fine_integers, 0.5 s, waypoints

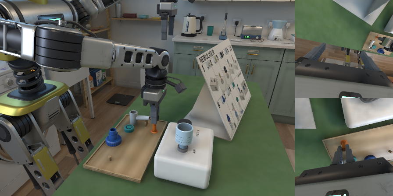R 473 -9 881, 0 0 -100, 0 -100 0, 12. L 441 268 1118, 0 0 -100, 0 -100 0, 110. Camera 638 -601 1251, -28 86 -43, 95 31 1
47275,-929,88119,31391,34,-74,1173,44119,26813,111836,31416,4,0,11000

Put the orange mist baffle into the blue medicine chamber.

49804,-4231,96326,31401,29,-50,788,44125,26811,111842,31416,4,2,11000
